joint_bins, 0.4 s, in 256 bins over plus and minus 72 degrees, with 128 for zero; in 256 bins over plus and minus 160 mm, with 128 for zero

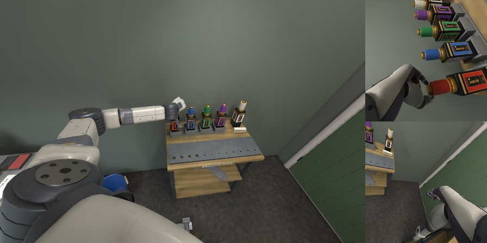R joints -2 142 -33 122 -32 7 163, 427 -456 392, 0 0 -100, 100 0 0, 96, tips 15 -12 123, 21 106 124, 4 106 125, -13 107 122, -28 104 102. L joints 51 59 -68 96 5 -56 23, 651 434 250, 35 71 -61, -92 38 -7, 15, tips 15 -25 124, 15 -66 126, 6 -44 69, -10 -41 62, -21 -40 55. Torso joints 850. Base. Head 32 44. Camera 120 43 766, 61 38 -69, 53 -85 0

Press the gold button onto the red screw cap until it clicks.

128 128 128 128 128 128 128 255 128 128 128 128 128 128 128 128 128 128 128 128 128 128 128 138 133 131 119 183 141 105 56 128 129 128 128 125 128 128 129 130 128 128 130 128 129 131 128 128 128 128 128 128
